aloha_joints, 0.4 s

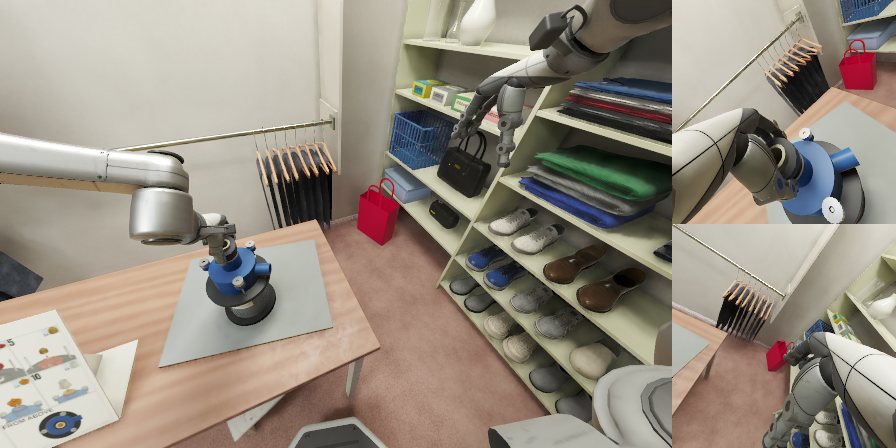R joints 64 84 -17 113 -94 100 -138, 499 -324 527, 0 0 -100, 100 0 0, 104, tips 9 -10 133, 25 112 135, 7 113 135, -11 113 131. L joints 105 70 -108 125 -121 61 -87, 538 213 265, -1 1 -100, -100 -8 1, 46, tips 14 -20 133, 27 -83 135, 6 -81 135, -11 -47 61. Torso joints 765. Base. Camera 137 -12 699, 73 -10 -68, -13 -99 0
[1.834, 1.216, -1.877, 2.182, -2.112, 1.057, -1.512, 0.44, 0.014, -0.020, 0.133, 0.027, -0.083, 0.135, 0.006, -0.081, 0.135, -0.011, -0.047, 0.061, 1.110, 1.473, -0.295, 1.964, -1.632, 1.741, -2.409, 1.00, 0.009, -0.010, 0.133, 0.025, 0.112, 0.135, 0.007, 0.113, 0.135, -0.011, 0.113, 0.131, 0.765, 0.000, 0.000, 0.000]

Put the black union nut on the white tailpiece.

[1.850, 1.328, -1.967, 2.130, -2.019, 0.681, -2.033, 0.44, 0.014, -0.020, 0.133, 0.027, -0.083, 0.135, 0.006, -0.080, 0.135, -0.011, -0.047, 0.061, 1.110, 1.472, -0.297, 1.963, -1.634, 1.742, -2.411, 1.00, 0.009, -0.010, 0.133, 0.025, 0.112, 0.135, 0.007, 0.113, 0.135, -0.011, 0.113, 0.131, 0.765, 0.000, 0.000, 0.000]
